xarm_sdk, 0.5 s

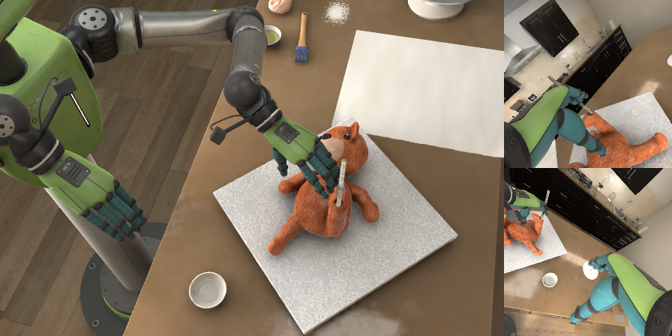R 443 -127 422, 0 0 -100, 100 8 0, 96, tips 15 -12 123, 21 106 124, 4 106 125, -13 107 122, -28 104 102. L 644 164 251, 34 -5 -94, -93 15 -34, 96, tips 15 12 123, 21 -105 125, 4 -105 125, -13 -105 122, -28 -104 102. Camera 916 -315 1183, -35 41 -84, 83 55 -8
right.set_servo_cartesian([443.4, -127.3, 421.8, 180.0, 0.0, 94.7])
right.set_gripper_position(850)
right.move_thumb(14.9, -12.0, 123.1)
right.move_index(21.1, 105.6, 124.2)
right.move_middle(3.9, 106.3, 125.3)
right.move_ring(-12.5, 106.7, 121.6)
right.move_little(-28.1, 104.3, 102.2)
left.set_servo_cartesian([643.5, 164.2, 250.7, -160.0, 0.1, -99.1])
left.set_gripper_position(850)
left.move_thumb(15.1, 12.2, 123.0)
left.move_index(21.2, -104.6, 124.6)
left.move_middle(3.5, -105.3, 125.2)
left.move_ring(-13.3, -104.8, 121.9)
left.move_little(-28.1, -104.4, 102.2)

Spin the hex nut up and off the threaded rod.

right.set_servo_cartesian([444.0, -127.9, 421.6, 180.0, 0.0, 94.7])
left.set_servo_cartesian([650.2, 204.2, 250.4, -160.1, 0.2, -99.4])
left.move_thumb(15.0, 11.9, 123.1)
left.move_index(21.2, -105.5, 123.9)
left.move_middle(3.8, -106.8, 125.0)
left.move_ring(-12.6, -106.9, 121.5)
left.move_little(-28.2, -104.3, 102.2)
